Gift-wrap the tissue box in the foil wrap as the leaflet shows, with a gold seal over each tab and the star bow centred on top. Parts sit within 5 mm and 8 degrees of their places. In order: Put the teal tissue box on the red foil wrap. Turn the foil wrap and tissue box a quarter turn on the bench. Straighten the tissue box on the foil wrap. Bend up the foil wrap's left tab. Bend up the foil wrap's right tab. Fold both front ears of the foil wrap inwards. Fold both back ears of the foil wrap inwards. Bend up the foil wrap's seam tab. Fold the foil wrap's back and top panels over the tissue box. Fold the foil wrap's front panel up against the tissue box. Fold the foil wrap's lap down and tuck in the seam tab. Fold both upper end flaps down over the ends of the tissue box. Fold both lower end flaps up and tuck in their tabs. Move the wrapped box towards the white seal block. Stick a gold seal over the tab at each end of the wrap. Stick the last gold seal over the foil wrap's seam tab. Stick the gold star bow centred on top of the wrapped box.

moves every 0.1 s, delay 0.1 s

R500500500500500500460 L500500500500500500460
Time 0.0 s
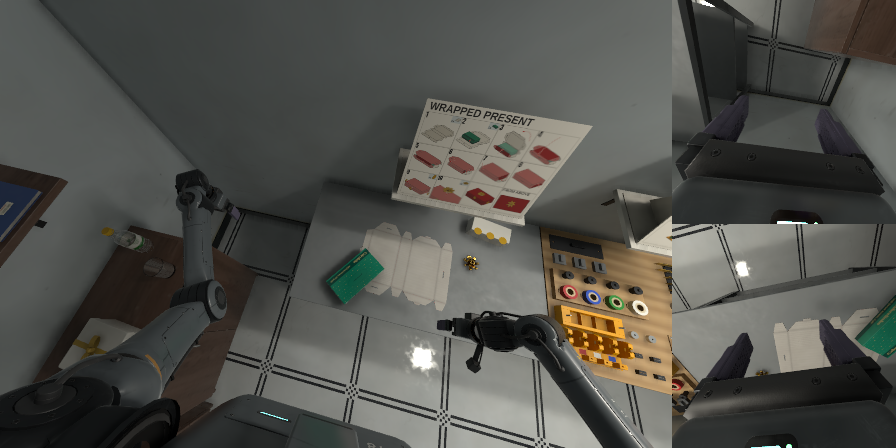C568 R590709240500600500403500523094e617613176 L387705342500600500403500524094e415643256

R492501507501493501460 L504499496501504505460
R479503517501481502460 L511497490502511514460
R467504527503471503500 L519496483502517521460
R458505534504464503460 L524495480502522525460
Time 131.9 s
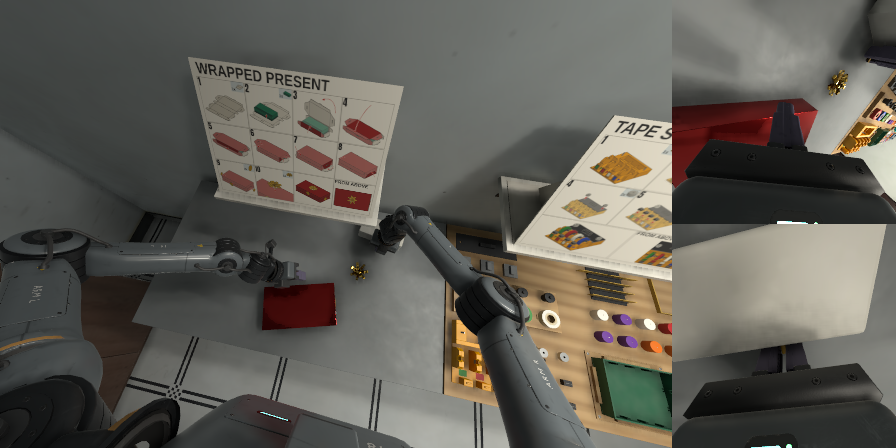C568 R537723311500600500593500462012e568621253 L466704282550587503587450506000e369601271

R505485496
R507482494
R507481493
R505485494
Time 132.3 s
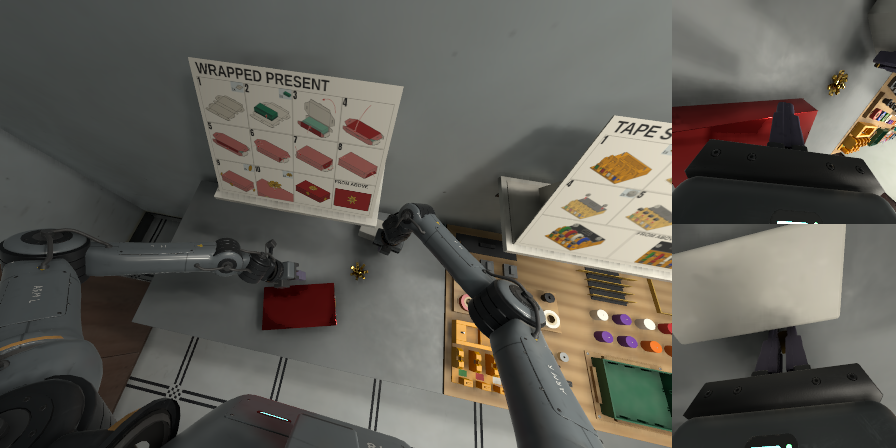C568 R539716309500600500593500462012e574620251 L466704282550587503586450506000e369601271

R503493497
hold
hold
hold
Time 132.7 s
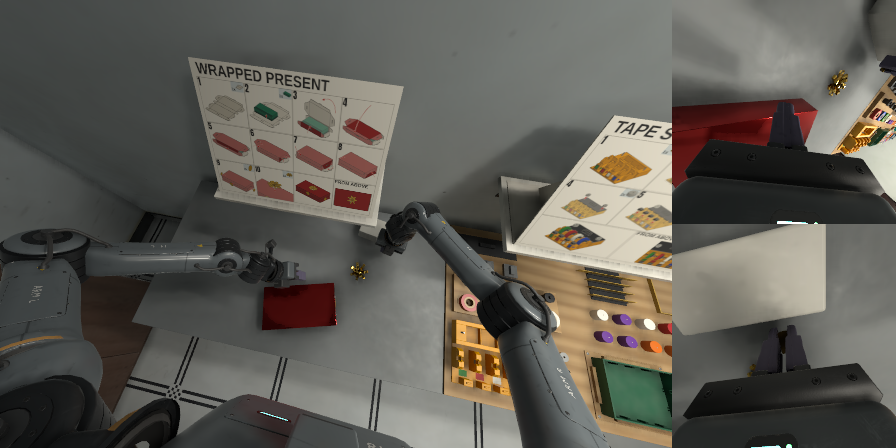C568 R540713308500600500593500462012e578619250 L466704282550587503587450506000e369601271

hold
R502495500500497500500
R504489500500492500500
R508484502500488500500
R510483504500486500500
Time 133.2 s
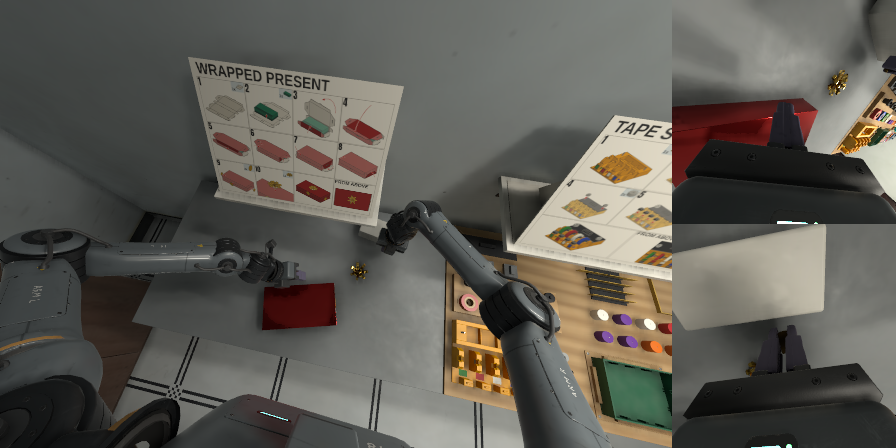C568 R541711308500600500595500467012e579618250 L466704282550587503587450506000e369601271

R510488509500485500500
R508495512500485500500
R507498515500485500500
R507500515500485500500
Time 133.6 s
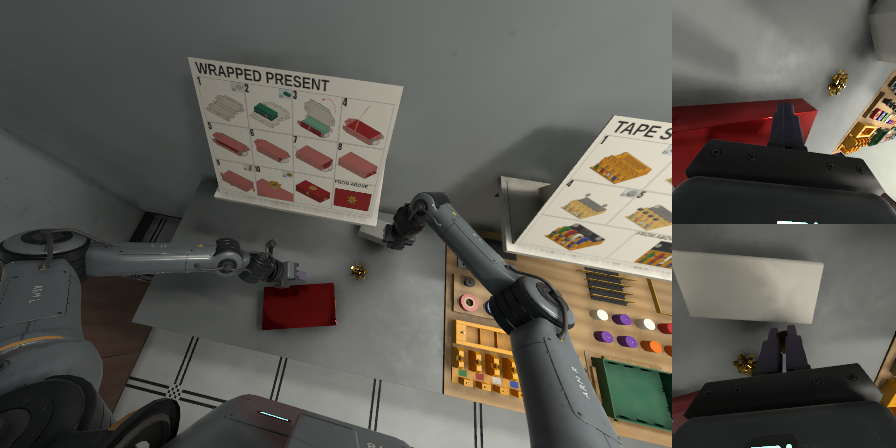C568 R545706312500600500599500489012e581614252 L466704282550587503587450506000e369601271

R505504511500490500500
R503507505500496500500
R500507501
R500506500
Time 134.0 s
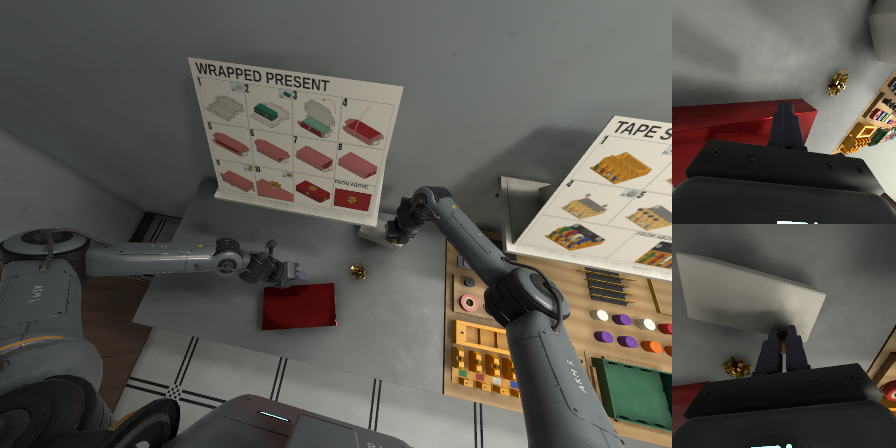C568 R547707316500600500600500504012e578612255 L466704282550587503587450506000e369601271

R500504500
R500502500
hold
hold
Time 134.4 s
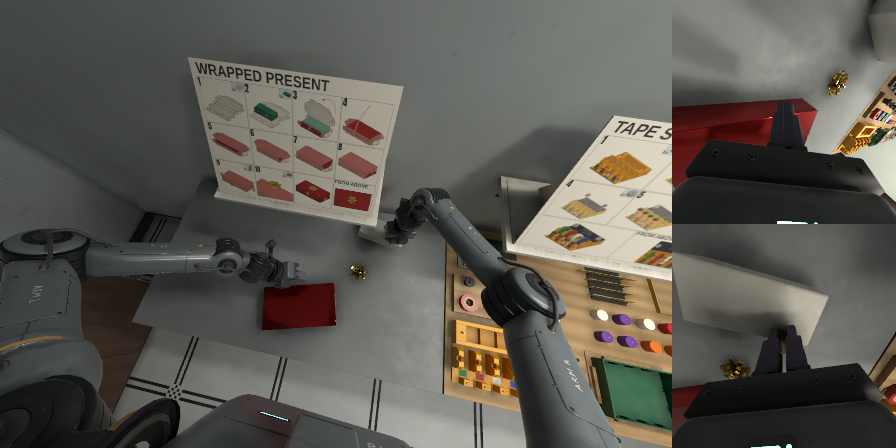C568 R547709316500600500600500504012e577612255 L466704282550587503587450506000e369601271

R500502500500500500506
hold
hold
hold
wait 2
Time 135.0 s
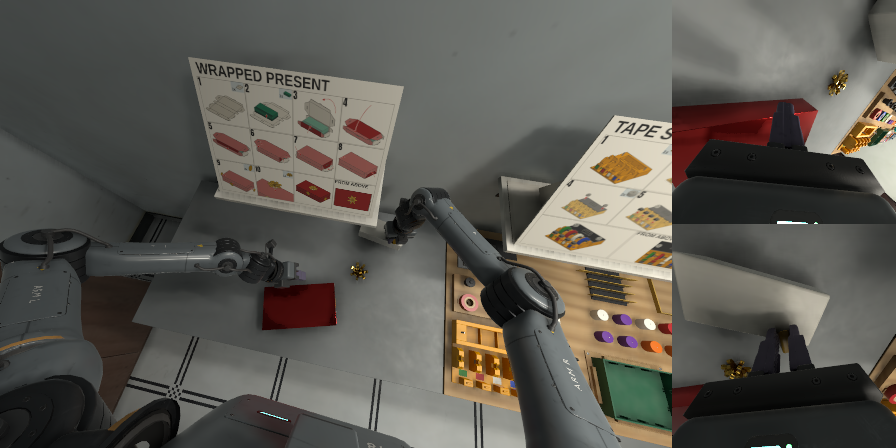C568 R547709316500600500600500505017e577612256 L465704282550587503587450506000e369601271

R502502499500500500506
hold
hold
hold
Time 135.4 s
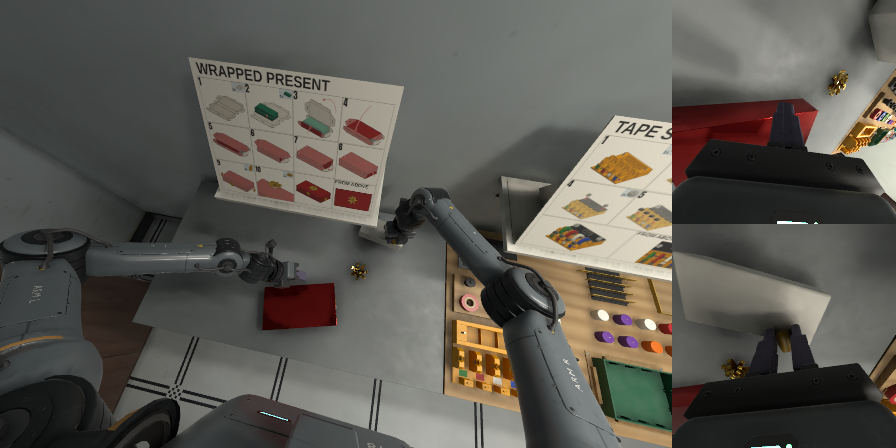C568 R546709316500600500600500505022e577612255 L465704282550587503587450506000e369601271

R503502499500500500506
hold
hold
hold
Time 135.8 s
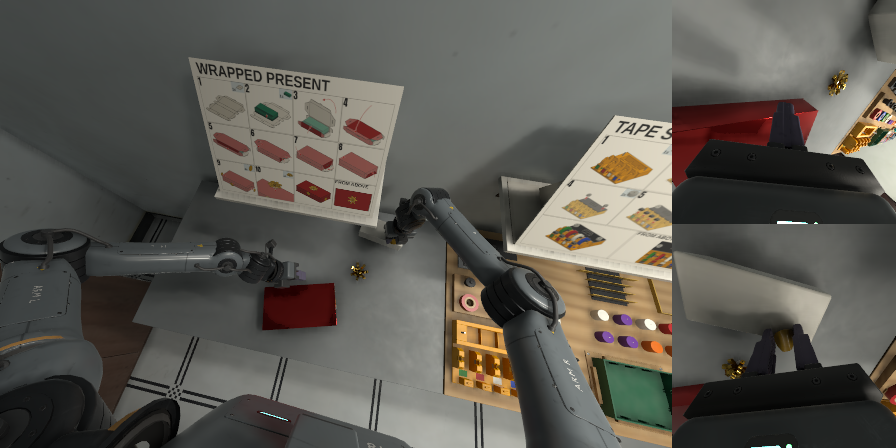C568 R546709316499600500600501505027e577612255 L465704282550587503587450506000e369601271

R503502499500500499506
hold
hold
hold
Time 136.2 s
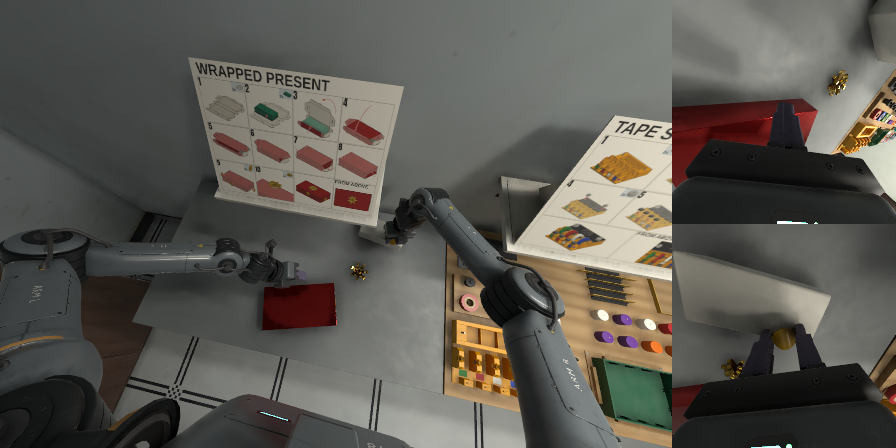C568 R546709316500600500600500505033e577612256 L465704282550587503587450506000e369601271

R503502499500500500505
hold
hold
hold
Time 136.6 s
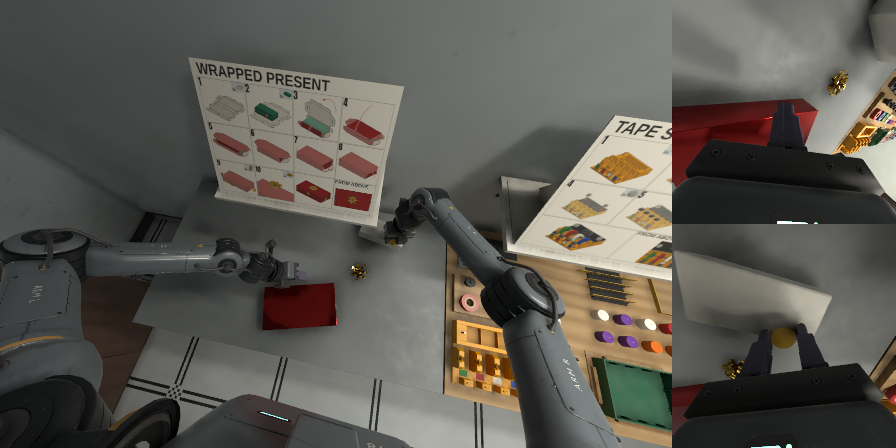C568 R546709316500600500600500505037e577612256 L465704282550587503587450506000e369601271

R504502500500501499505
hold
R503502499500500500500
hold
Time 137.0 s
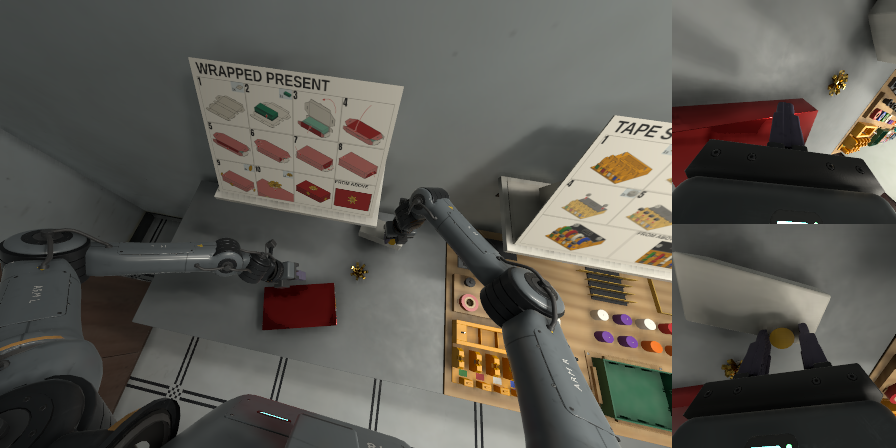C568 R546709317500600500600500504041e577612256 L465704282550587503587450506000e369601271

hold
hold
hold
hold
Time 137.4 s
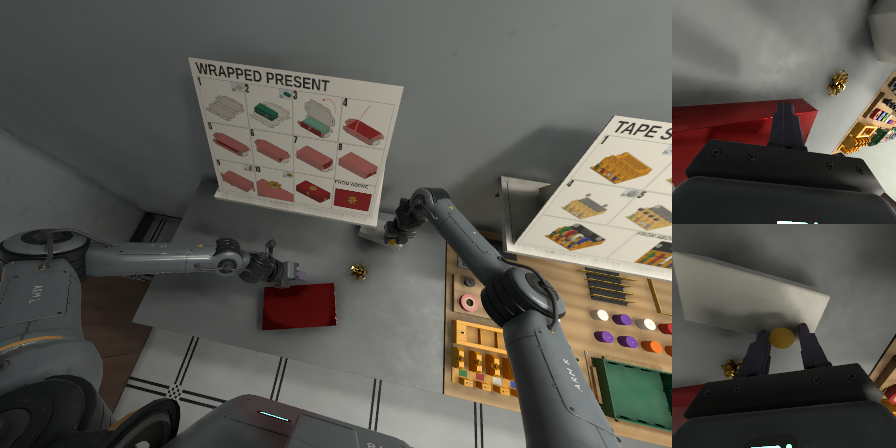C568 R547709317500600500600500505041e577612255 L465704282550587503587450506000e369601271

R502502499500500500515
hold
hold
hold
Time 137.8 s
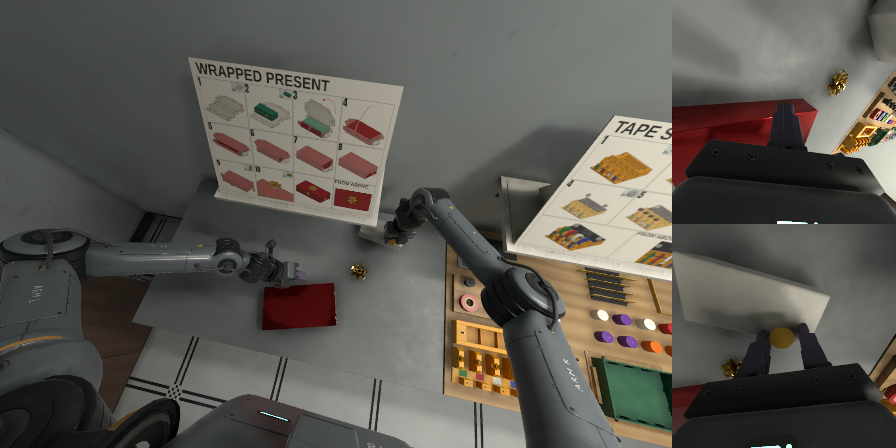C568 R547709317500600500600500505041e577612255 L465704282550587503587450506000e369601271

hold
hold
R504501499
R503500499
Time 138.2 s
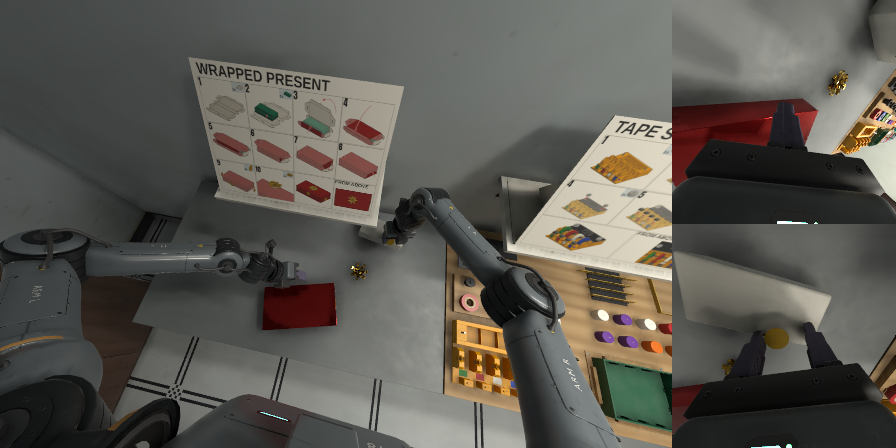C568 R546709316500600500600500505055e577612256 L465704282550587503587450506000e369601271

R501495499
R499488498
R499487498503504500470
R498492497508510501500
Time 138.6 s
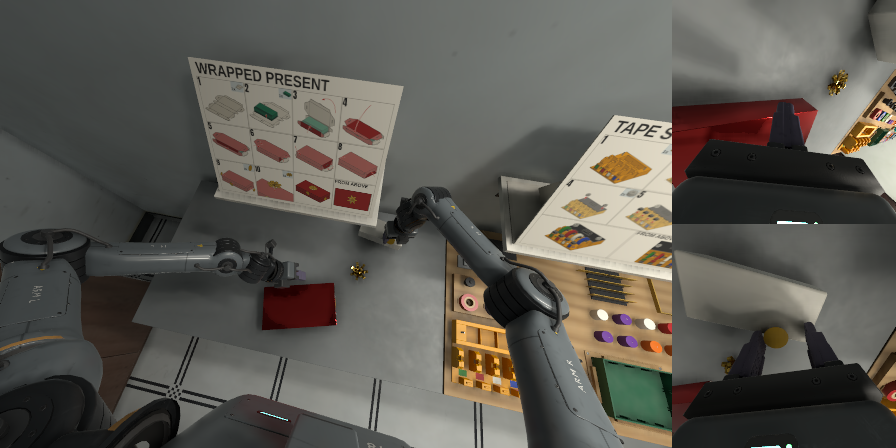C568 R547706316500600500600500505056e579611255 L465704282550587503587450506000e369601271

R497497495513518502500
R497498494518524504500
R496497494521527507500
R496495493522528510500
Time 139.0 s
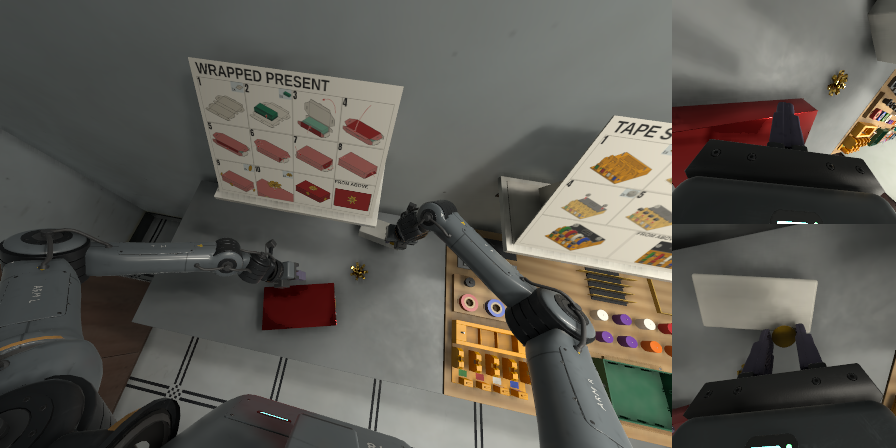C568 R546704314499598519598505480026e590616244 L466704282550587503587450506000e369601271

R495494494522527512500
R495495494521526514500
R495495494521525517500
R496494493521523518500
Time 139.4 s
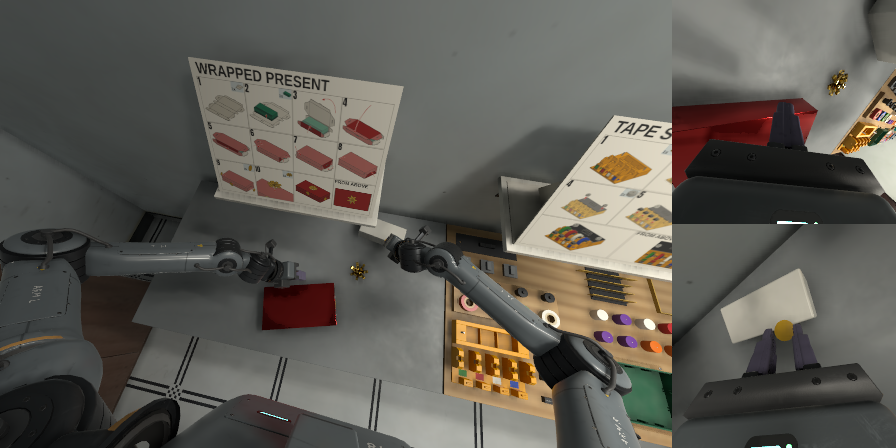C568 R544701311498587550579532448026e602622225 L466704282550587503587450506000e369601271

R497493493521521519500
R496493493522520521500
R496493493522519523500
R496493492522517524500
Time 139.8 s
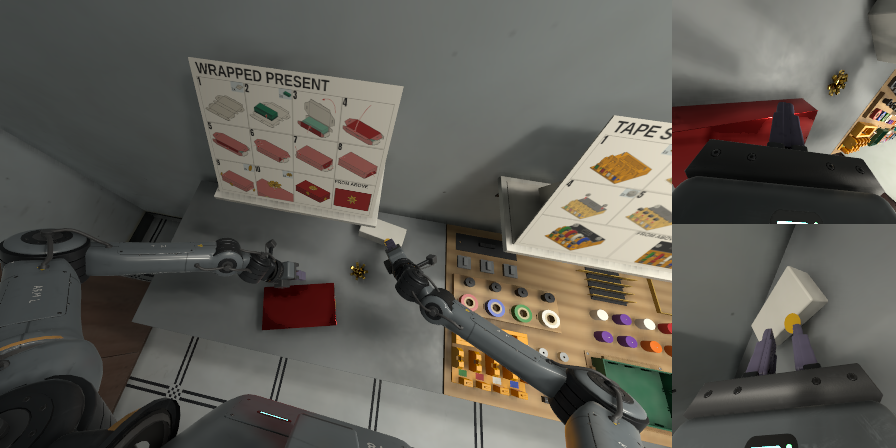C568 R542698308496566575544569442026e605625211 L466704282550587503587450506000e369601271

R497493493520514522500
R498495494516509517500
R499497497510505511500
R499498499
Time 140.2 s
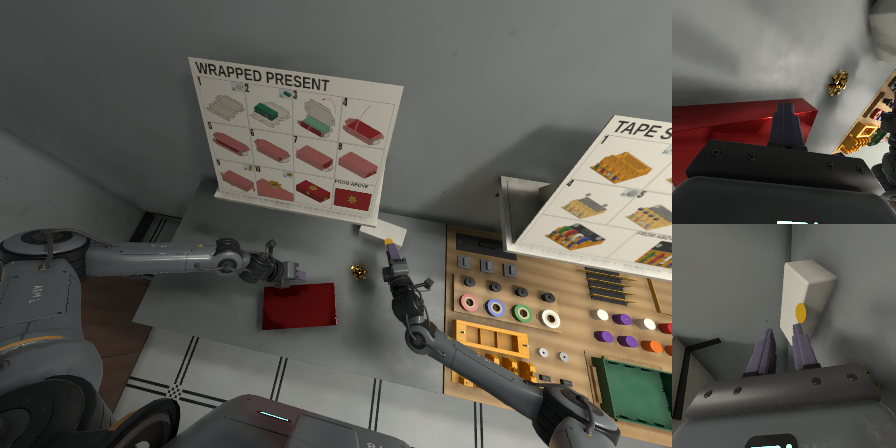C568 R541695305496541591506591459026e599633203 L465704282550587503587450506000e369601271

R499499500501500501500
R499500501501500500500
hold
hold
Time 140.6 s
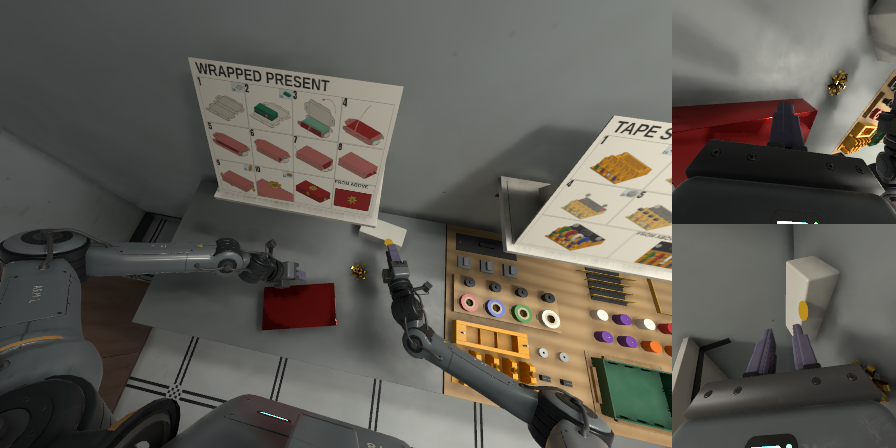C568 R541695304496537593502593463026e598634202 L466704282550587503587450506000e369601271

R498507501503500500500
R497514502506500500500
R494521502509500501500
R494524504511500501500
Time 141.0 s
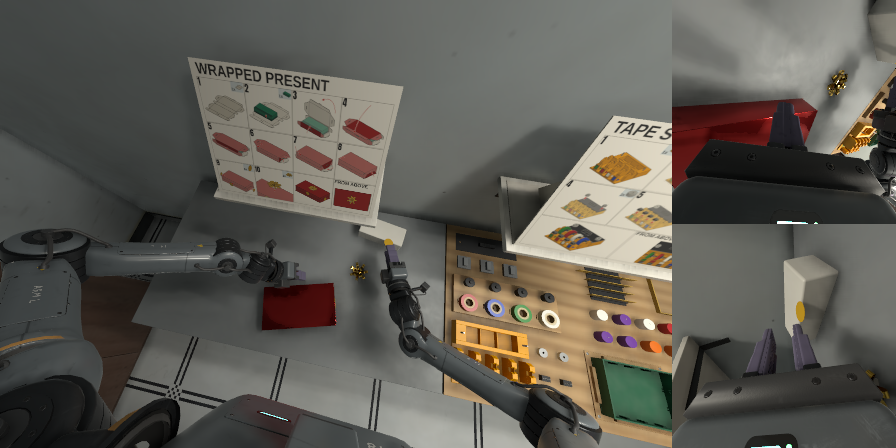C568 R540698305496533594502594467026e595636202 L466704282550587503587450506000e369601271

R494520511509500500500
R496514518507500500500
R498508519505500500500
R499504515
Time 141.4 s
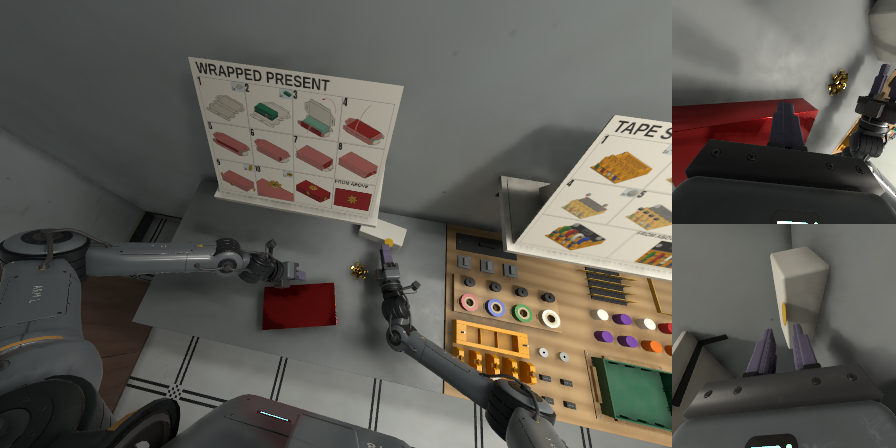C568 R537706310496519598501598481026e582643205 L466704282550587503587450506000e369601271

R500502508
hold
R501500500500500500500
hold
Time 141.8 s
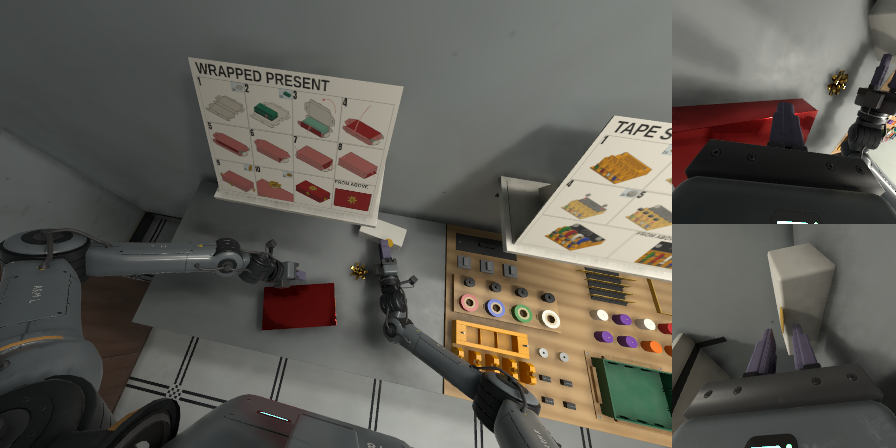C568 R537707314496518598501598482026e579644207 L466704282550587503587450506000e369601271

R500500500500500500474
hold
hold
hold
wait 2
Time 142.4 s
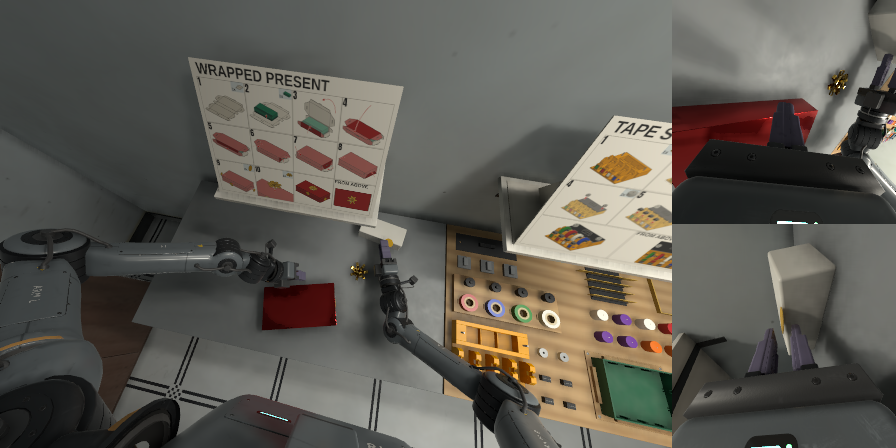C568 R537707314496517598501598483015e579644207 L466704282550587503587450506000e369601271

hold
hold
hold
hold
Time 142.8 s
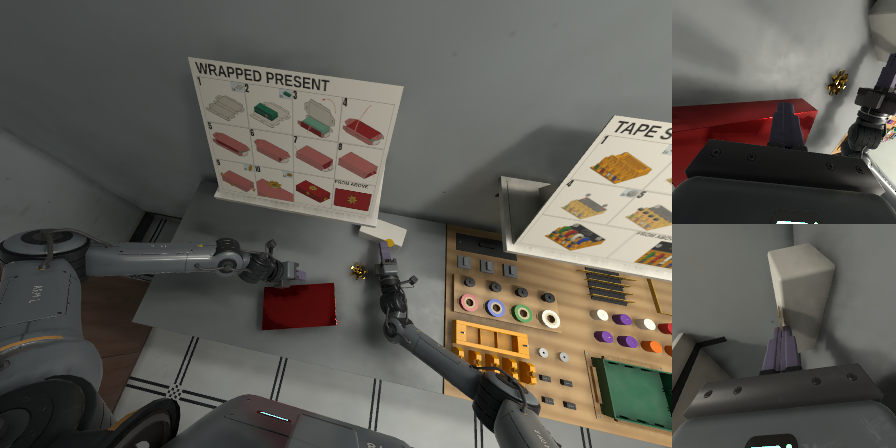C568 R537707314496517598501598483000e579644207 L466704282550587503587450506000e369601271

hold
hold
R501500500
hold
hold
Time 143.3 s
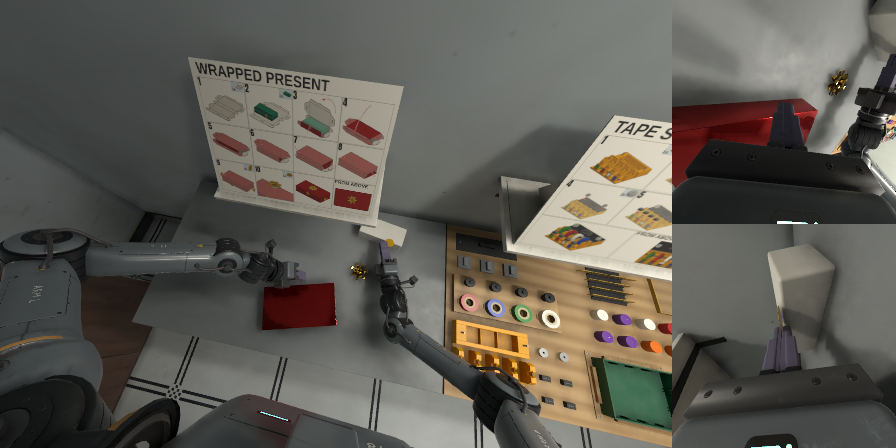C568 R537707314496517598501598483000e579644207 L466704282550587503587450506000e369601271

hold
R500496499499500500500
R500492498498500500500
R501487493494500500500
R500482486490500499500
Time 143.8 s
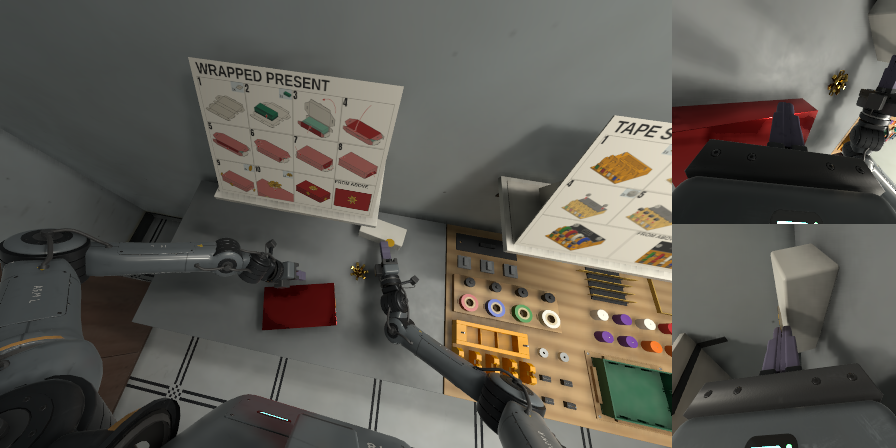C568 R537706313496519598501598481000e581643207 L466704282550587503587450506000e369601271

R496478477489497497500e536481491
R490478471489493496500
R479485473493486493500
R468491479499480490500
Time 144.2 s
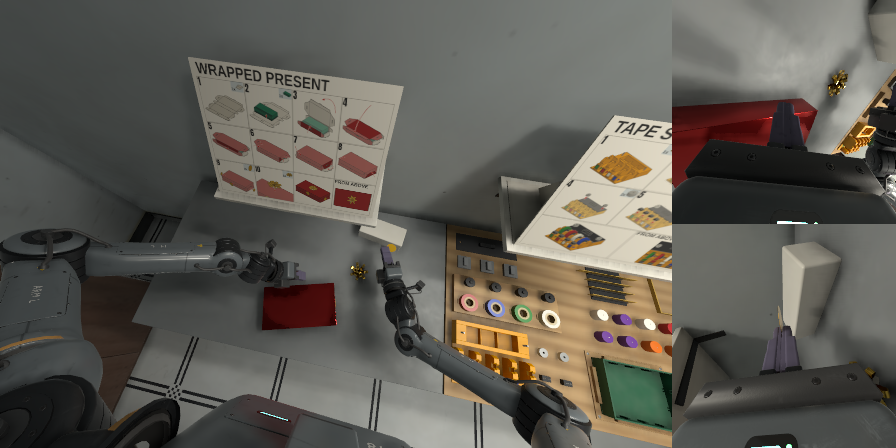C568 R535697304492535593506594466000e595636203 L466704282550587503586450506000e369601271

R462495481502477489500
R461496481502476488500
R463497480502476488500
R463496480502476489500
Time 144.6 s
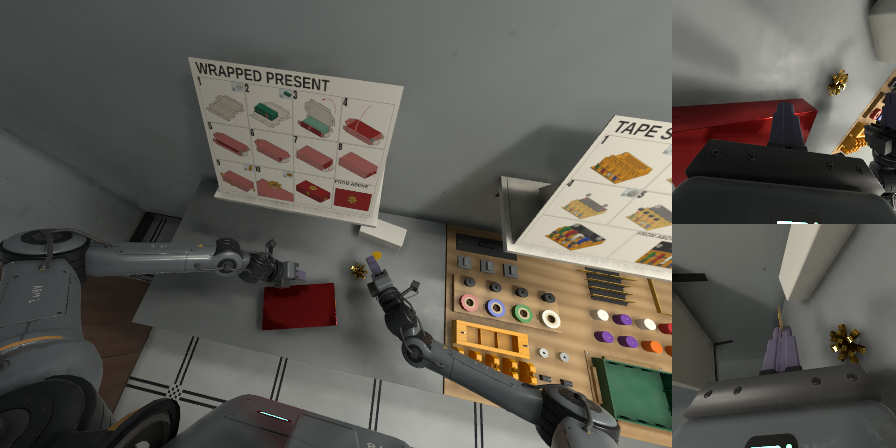C568 R520694295469538587532590472000e601631204 L465704282550587503587450506000e369601271

R463496480501476489500
R464497480501476489500e505489519
R464497480502476489500e502490521
R463497479502476489500e500492522
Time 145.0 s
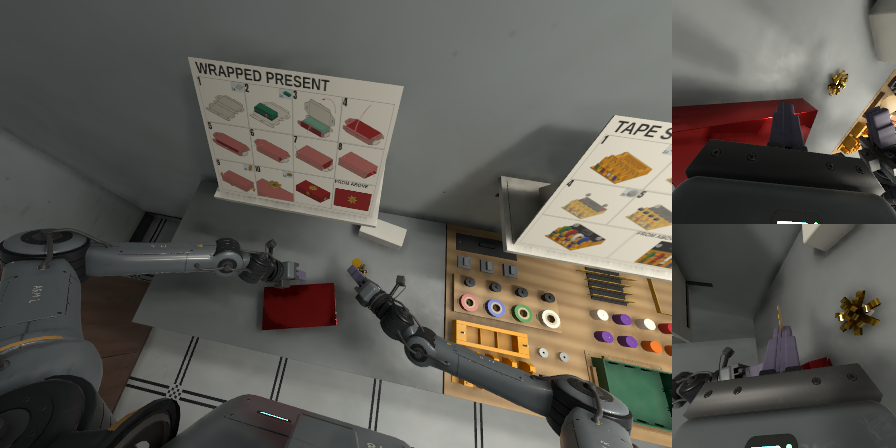C568 R504692286447544572555583490000e604627210 L466704282550587503587450506000e369601271

R464497478501476488500
R465498478501476488500
R469501477501477488500
R471504474500477488500
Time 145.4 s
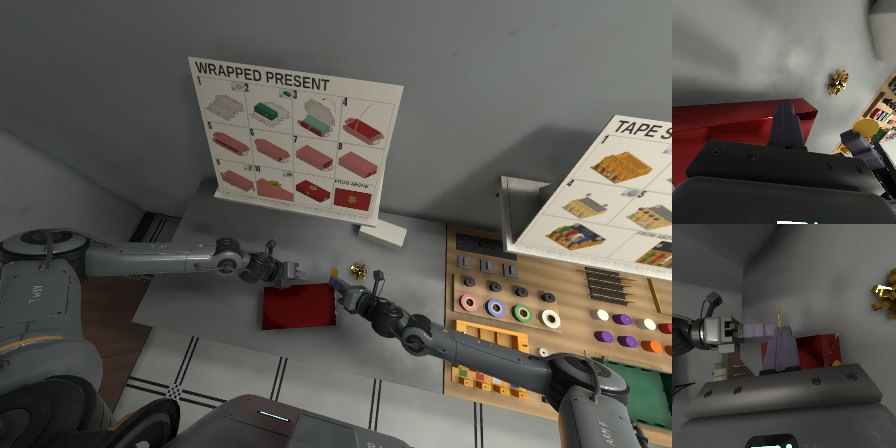C568 R488691276433553551568572515000e602624220 L466704282550587503587450506000e369601271

R475508471499477487500
R478511469499477487500
R481513468499478486500
R482515467498478486500e473495533 L500502500
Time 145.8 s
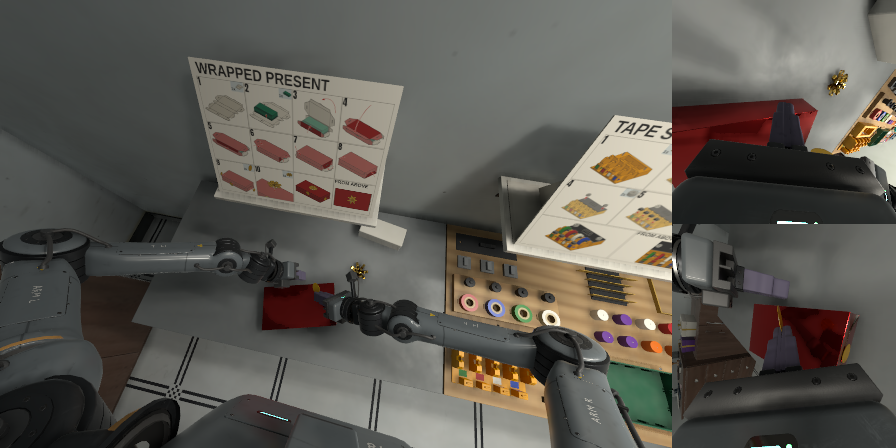C568 R477694264430566527571558540000e596622232 L466704282550587503587450506000e369601271

R482515468498478486500 L498514503
R484514469498478486500 L496526506
R488511475499483489500 L495530503
R492507483499488492500 L496528500
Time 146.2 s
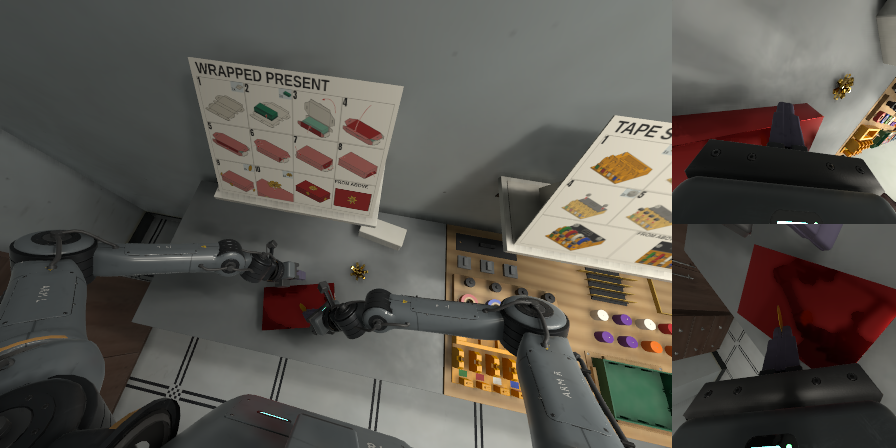C568 R469701249441581503565545562000e583621245 L465710283550587503587450506000e371604272

R497504491 L499517500
R499501498500498499500 L500506500
hold
hold
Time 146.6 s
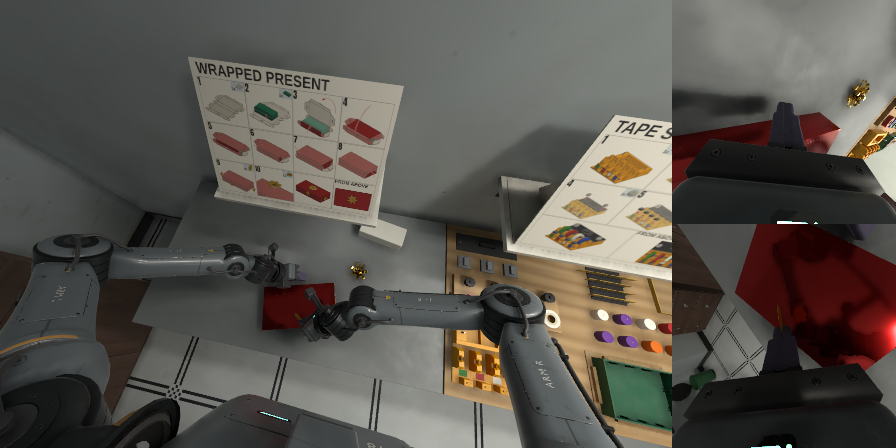C568 R467703245447585497561540569000e576620249 L464718284550587503586450506000e373607271

R499500493 L500499497
R499500484500501500500 L500499496
R498500475501501500500 L499500496
R498501472502501500500
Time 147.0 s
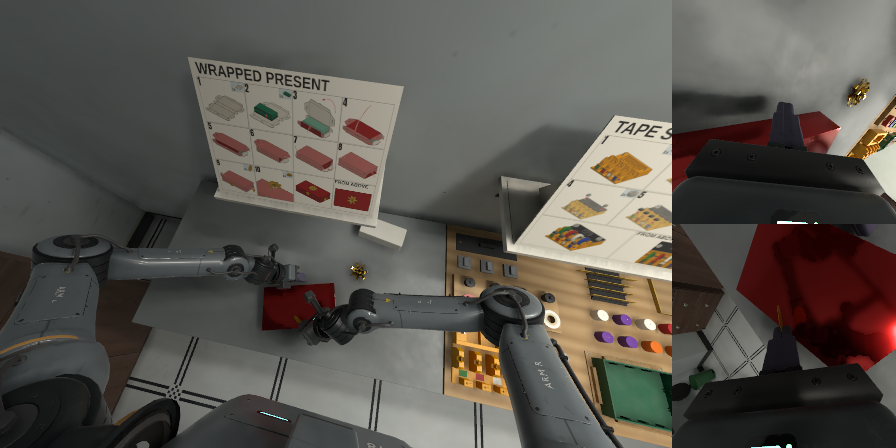C568 R467703242447585497561540568000e577621248 L464718283550587504587450506000e373608271

R498505475
R499510480501501500500
R499518490
R499525497
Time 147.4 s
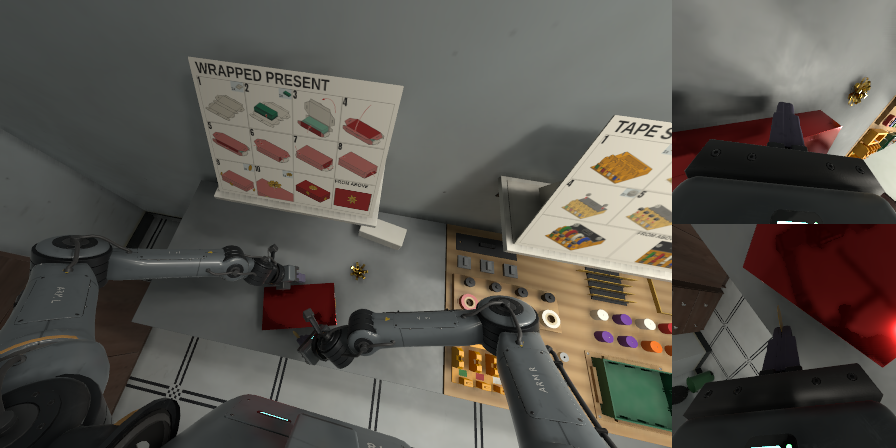C568 R466705231447585500562539568000e577626244 L464718282550587503587450506000e372607271

R499522502
R500516502
R501508502
hold
